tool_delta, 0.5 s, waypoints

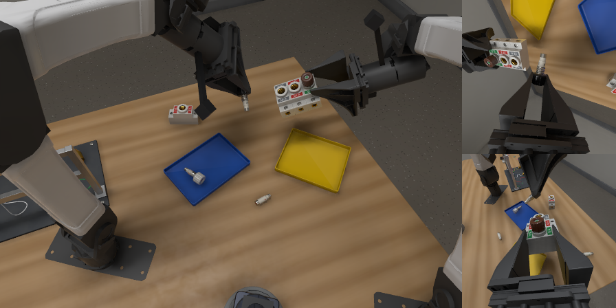R 160 429 466, -93 37 -4, -8 -11 99, 45. L 21 443 453, 63 74 23, -77 59 24, 21. Camera 1400, 0 83 56, 100 0 0

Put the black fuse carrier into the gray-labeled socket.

R500500500500500500490 L477461497531463557490
